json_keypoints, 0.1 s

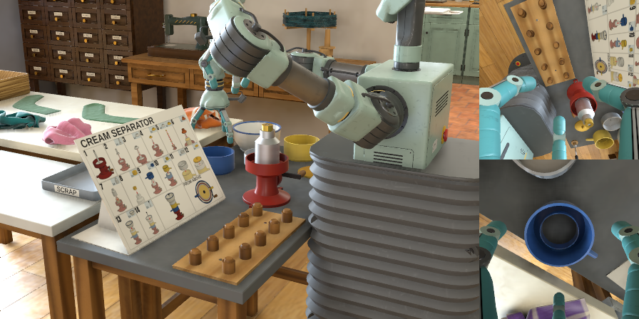R 659 -156 115, 0 0 -100, -11 99 0, 142, tips 0 -79 147, 68 39 147, -69 39 146. L 371 257 382, 0 0 -100, 98 19 0, 67, tips 0 42 146, 36 -21 146, -36 -21 147. Base. Camera -325 1525 675, 45 -84 -32, -88 -47 0
{"right": {"points": [658.5, -155.9, 234.9, 667.8, -236.4, 115.0, 649.5, -75.5, 114.8], "thumb": [0.0, -79.0, 147.0], "index": [68.1, 39.3, 146.6], "middle": [-68.8, 39.4, 146.5]}, "left": {"points": [371.8, 257.5, 501.5, 414.1, 265.6, 381.3, 328.5, 249.2, 381.7], "thumb": [0.0, 41.7, 146.2], "index": [36.0, -20.5, 146.4], "middle": [-36.2, -20.6, 146.8]}, "base": [0.0, 0.0, 0.000]}

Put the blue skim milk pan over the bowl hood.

{"right": {"points": [658.2, -154.3, 228.6, 667.5, -234.6, 108.7, 649.2, -74.2, 108.6], "thumb": [0.0, -78.9, 147.1], "index": [68.5, 39.4, 146.4], "middle": [-68.3, 39.0, 146.3]}, "left": {"points": [371.8, 257.7, 501.5, 414.3, 265.8, 381.3, 328.2, 249.4, 381.7], "thumb": [0.0, 41.9, 146.3], "index": [36.3, -20.2, 146.4], "middle": [-36.5, -21.2, 146.8]}, "base": [-0.1, 0.1, 0.000]}
